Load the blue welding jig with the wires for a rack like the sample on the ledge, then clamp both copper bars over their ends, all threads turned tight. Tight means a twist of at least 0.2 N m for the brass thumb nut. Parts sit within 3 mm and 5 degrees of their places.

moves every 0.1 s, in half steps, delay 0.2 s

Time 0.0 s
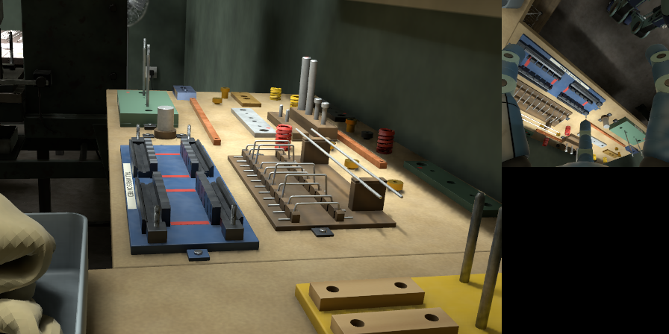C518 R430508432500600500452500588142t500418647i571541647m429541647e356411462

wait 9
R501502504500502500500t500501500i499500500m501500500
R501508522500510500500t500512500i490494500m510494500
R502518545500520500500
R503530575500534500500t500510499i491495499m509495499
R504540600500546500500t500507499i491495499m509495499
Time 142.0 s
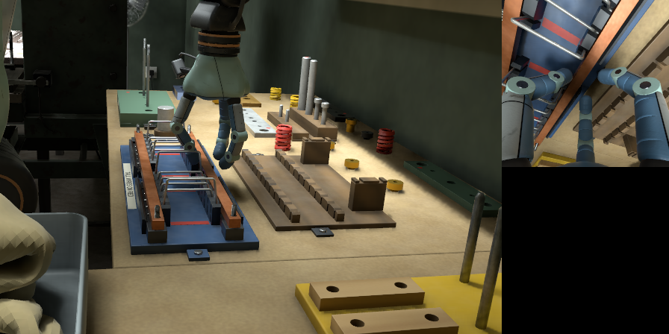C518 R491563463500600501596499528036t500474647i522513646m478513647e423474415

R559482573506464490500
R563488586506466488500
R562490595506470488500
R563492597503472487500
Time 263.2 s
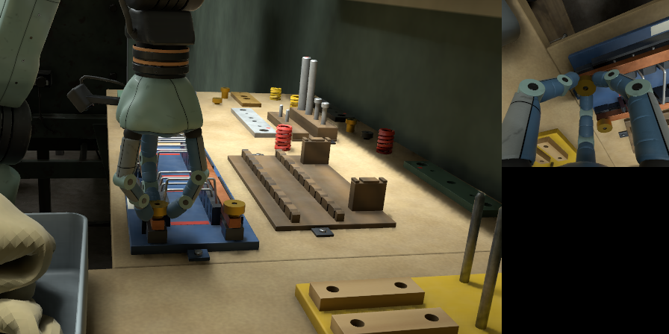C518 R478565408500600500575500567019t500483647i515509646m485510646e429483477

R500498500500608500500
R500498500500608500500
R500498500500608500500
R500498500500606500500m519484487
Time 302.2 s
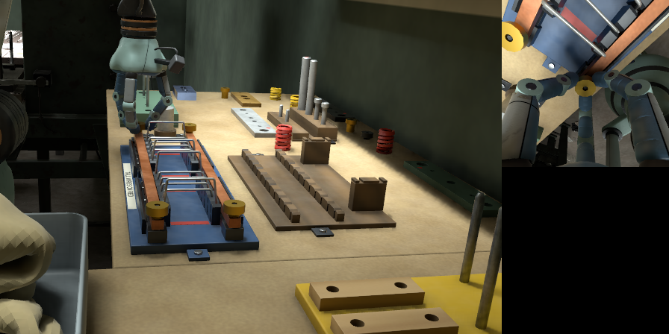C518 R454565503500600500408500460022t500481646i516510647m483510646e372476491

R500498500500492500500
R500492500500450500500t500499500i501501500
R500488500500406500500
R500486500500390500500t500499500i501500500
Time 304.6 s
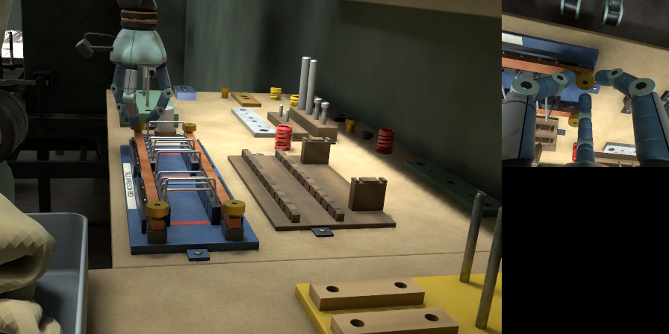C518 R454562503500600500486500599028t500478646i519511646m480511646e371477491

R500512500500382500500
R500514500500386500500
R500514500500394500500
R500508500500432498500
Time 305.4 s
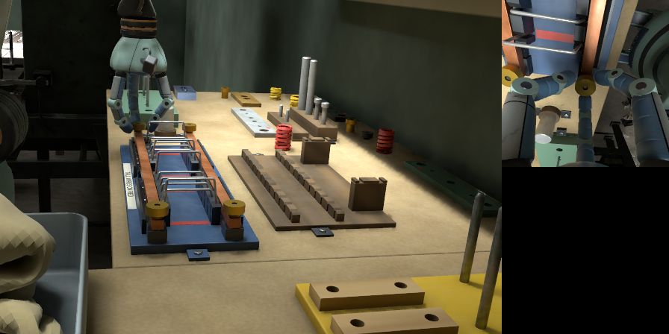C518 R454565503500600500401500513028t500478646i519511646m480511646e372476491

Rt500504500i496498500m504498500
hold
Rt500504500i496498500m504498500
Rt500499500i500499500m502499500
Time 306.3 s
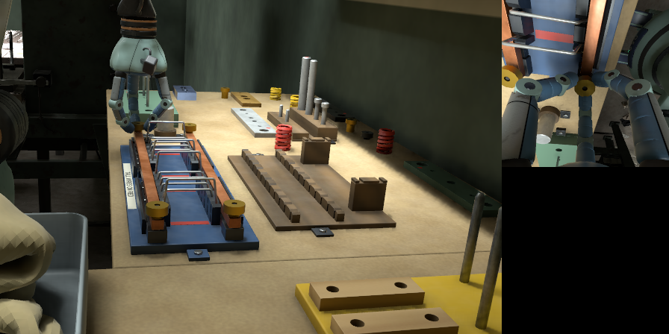C518 R454565503500600500401500515019t500482646i515509646m485509646e372476491

R500498500500604500500t500511495i484492492m514490492
R500498500500606500500t500513494i482490490m516489490
R500500500500606500500t500515493i480489488m518488488
R500500500500610500500m519488488
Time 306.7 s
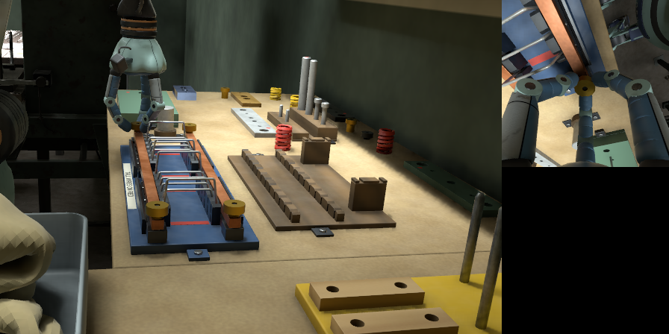C518 R454565503500600500435500576019t500482646i515509646m485509646e372476491

R500498500500610500500
R500498500500608500500
R500498500500608500500
R500498500500606500500
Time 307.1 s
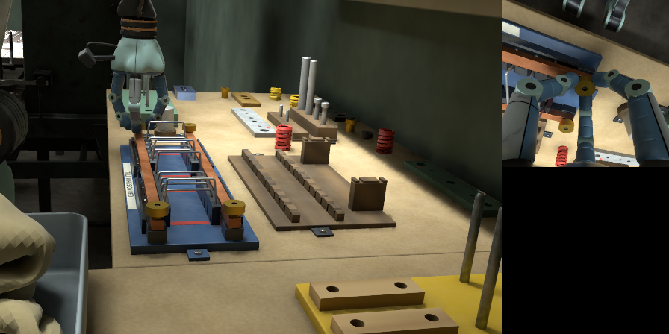C518 R454565503500600500513500599019t500483646i515508646m485509646e372476491

R500498500500608500500
R500498500500608500500
R500498500500608500500
R500498498500608500500
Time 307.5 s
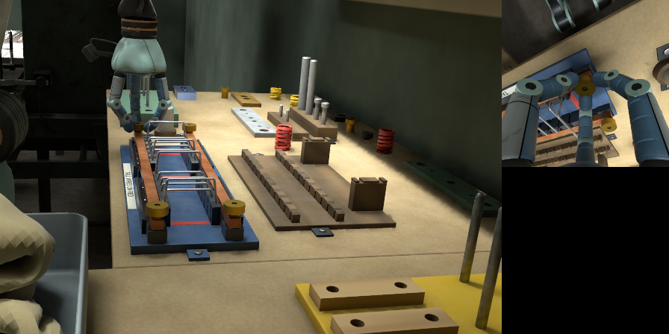C518 R454565504500600500580500560019t500483646i515508646m485509646e373476491

R500498498500610500500
R500498500500608500500i479489487m518486488
R500498500500608498500
R500498498500606498500
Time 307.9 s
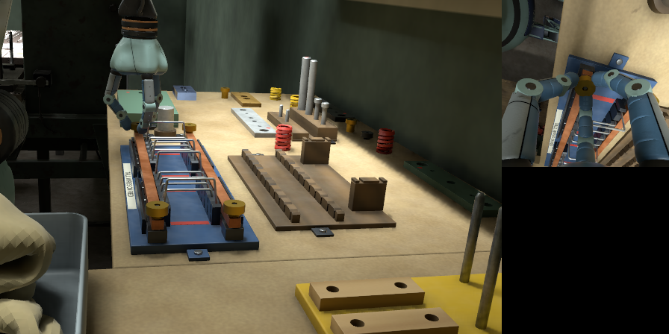C518 R454565504500600500598500481019t500483646i515508646m485509646e373476491

R498498498500608500500
R498498500500606500500
R498498500500608500500
R498498500500608500500
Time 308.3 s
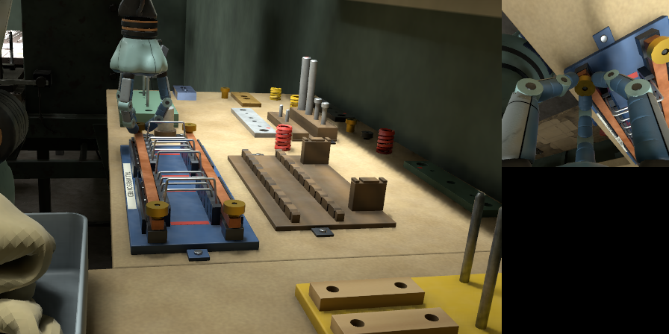C518 R454565503500600500554500416019t500483646i515508646m485509646e373476491

R498498500500606500500
R498498500500608500500
R498498500500608500500
R498498500500606500500
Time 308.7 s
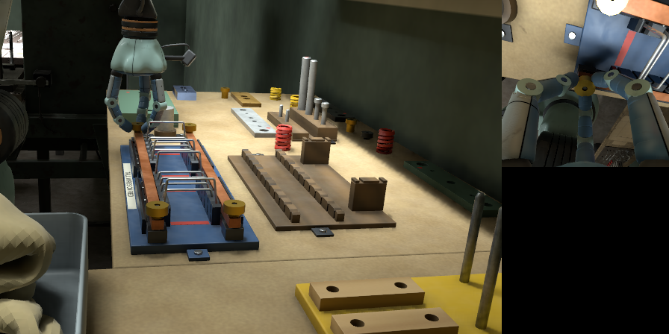C518 R454565503500600500475500403019t500482646i515508646m485509646e373476491

R498498502500608500500
R498498502500600500500
R498498502500562500500
hold
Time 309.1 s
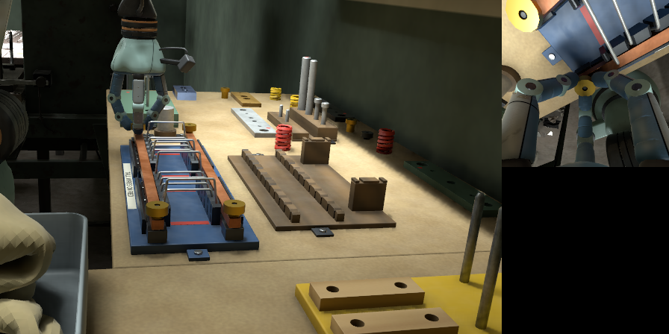C518 R454565503500600500413500450019t500482646i515508646m485509646e372476491

R500498502500502500500
hold
Rt500512494i484492491m514490491
Rt500504499i494497498m505496498
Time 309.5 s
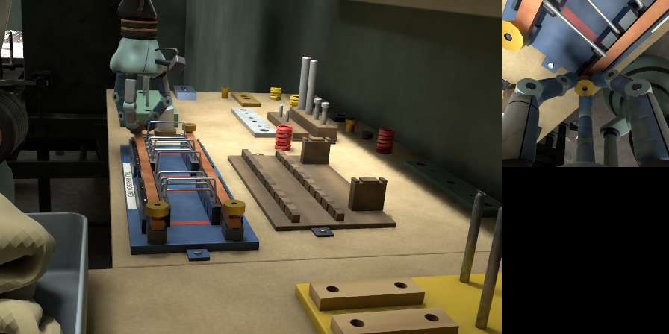C518 R454565503500600500409500458020t500482646i516509647m484509646e373476491

Rt500499500i501500500m499500500
Rt500497500i502501500m498501500
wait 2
R500498500500492500500
R500492500500452500500
R500488500500408500500
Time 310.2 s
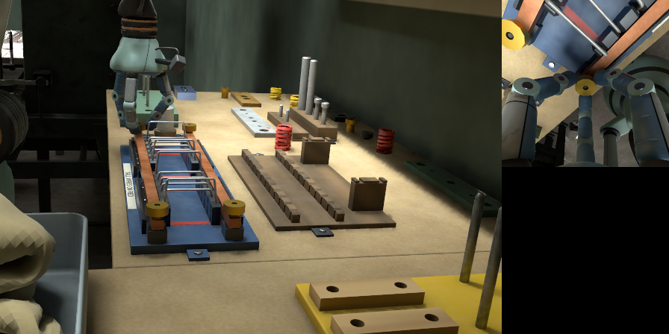C518 R454565503500600500410500457025t500479646i518510647m483510646e372476491

R500486500500388500500
R500486500500384500500i501501500m499501500
R500492500500384500500t500499500
R500498500500382500500m498501500
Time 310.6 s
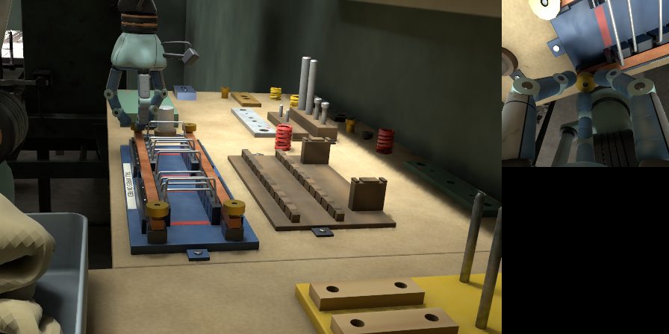C518 R454562503500600500457500410025t500479646i518510646m482510646e371477491

R500500500500384500500i501501500
R500500500500384500500
R500500500500384500500
R500500500500382500500
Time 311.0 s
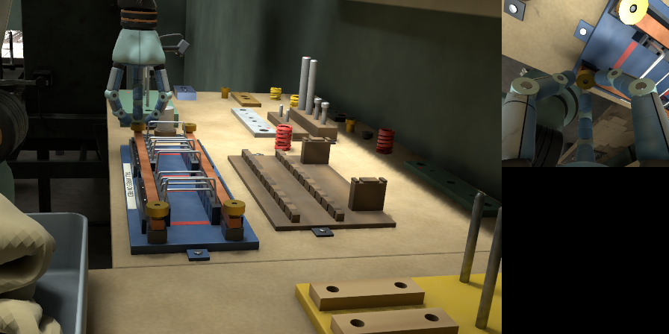C518 R454562504500600500542500409028t500478646i519511646m481511646e371477491

R500500500500382502500
R500500500500382502500
R500500500500384500500
R500500500500384500500
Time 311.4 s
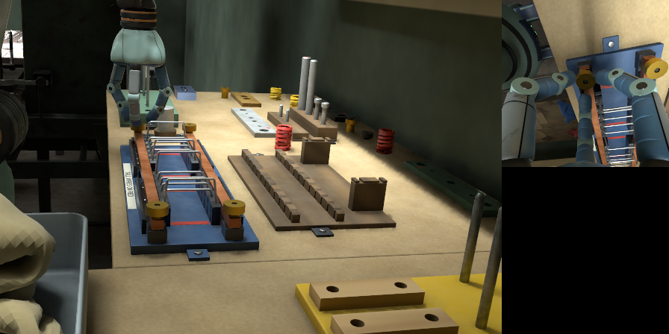C518 R454562503500600500597500476028t500478646i519511646m481511646e371477491

R500500500500384500500
R500500500500382500500
R500500500500384500500
R500500500500384500500
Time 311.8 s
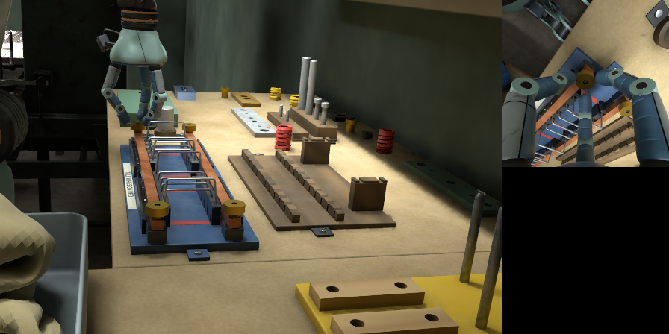C518 R454562503500600500580500561028t500478646i519511646m481511646e371477491

R500500500500384500500
R500500500500382500500
R500506500500382500500
R500512500500384500500
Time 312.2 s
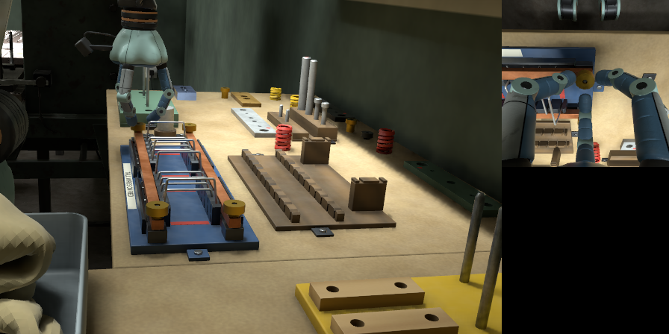C518 R454562503500600500504500600028t500478646i519511646m481511646e371477491

R500514500500384500500
R500514500500392498500
R500508500500432498500
R500502500500476500500
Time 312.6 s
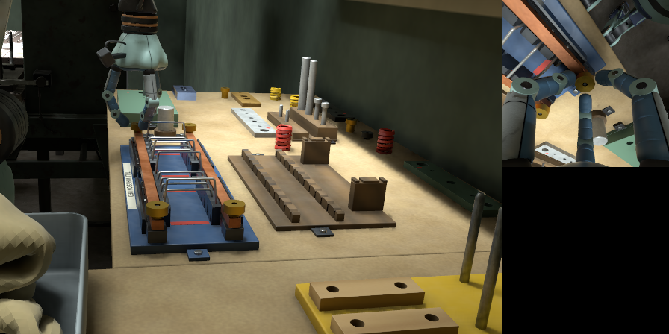C518 R454564503500600500426500567028t500478646i519511646m481511646e372476491

hold
hold
Rt500504500i496498500m503498500
hold
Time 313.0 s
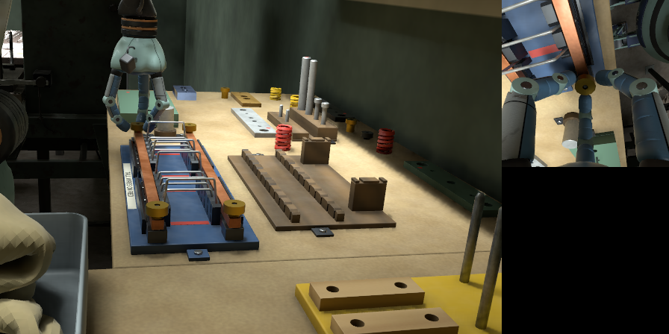C518 R454565504500600500414500551028t500478646i519511646m481511646e372476491

Ri496497500m503498500
Rt500499500i498499500m503498500
Rt500501500m501500500
Rt500514494i483490490m516491491
Rt500526485i469482476m530483477
Rt500533478i461477464m538478466
R500500500500506500500i463477465m536478467
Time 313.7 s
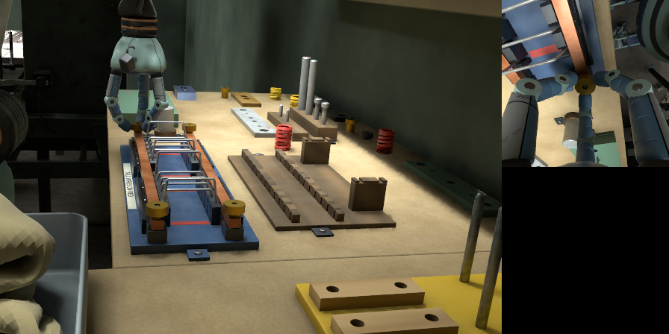C518 R454565503500600500414500551019t500482646i515509646m485509646e372476491

R500498500500542500500t500531479i464477466m535478468
R500498500500578500500
R500498498500596500500
R500498498500598500500
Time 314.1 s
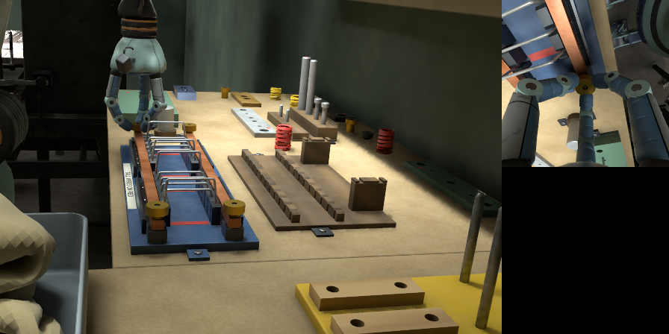C518 R454565503500600500427500569017t500483645i514509645m486509645e372476491

R500498500500600500500
R500498498500598500500
R500498498500600500500m534477469
R498498500500600500500
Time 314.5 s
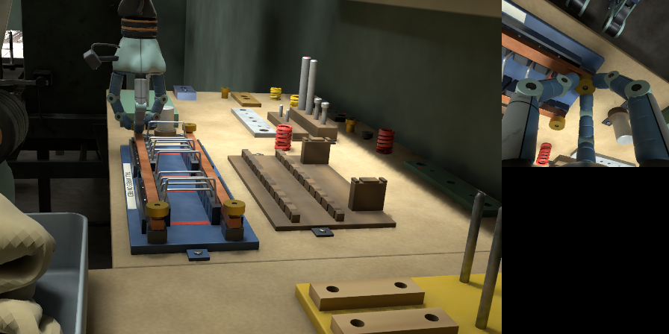C518 R454565503500600500492500600017t500483645i514510645m486510645e372476491

R498498500500600500500
R500498498500596500500
R500498498500598500500
R498498500500598500500
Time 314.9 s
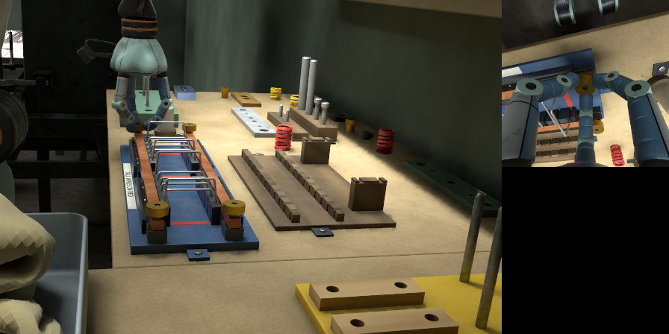C518 R454565503500600500563500578017t500483645i513510645m486509645e373476491

R498498500500600500500
R500498500500598500500i465476467m534476468
R500498500500598500500
R498498500500598500500t500529481i467477470m531477472
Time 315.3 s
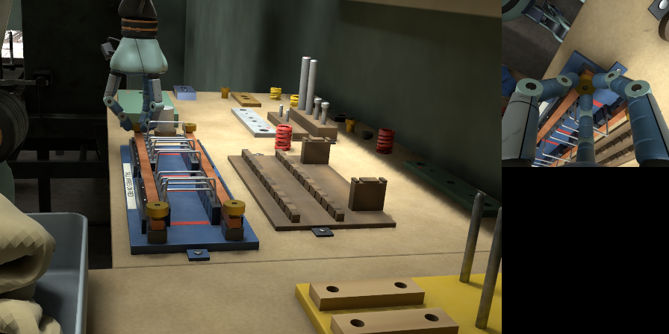C518 R454565503500600500599500514017t500483645i514510645m486509645e373476491

R498498500500594498500t500527483i469479473m529478475
R498498500500586498500t500528482i467478471m530477473
R498498500500578500500t500531478i463478466m532474468
R500498502500570500500t500531479m530473469
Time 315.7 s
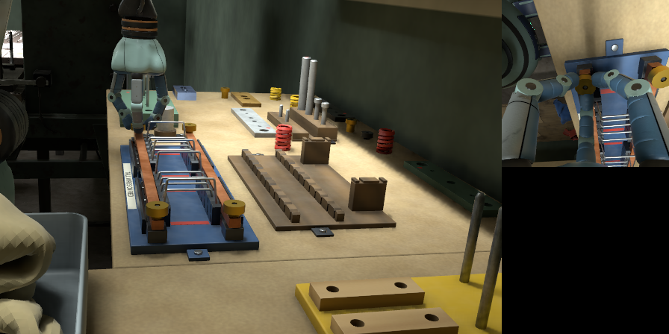C518 R454565503500600500584500446017t500483645i515507646m488511645e372476491

R501498504500562500500i460481466m528472470
R503498503502554498500i458483466
R505498503500546498500i456485465m528478473
R507498503500536500500
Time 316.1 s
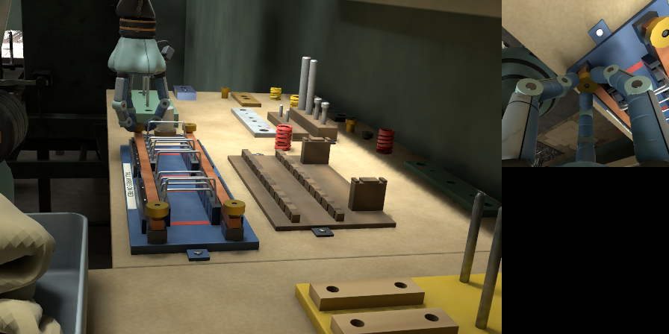C518 R453565503499600500548500412017t500484645i520504646m489506643e372476491

R507498503500520500500
Rt501530479i455486464
hold
hold
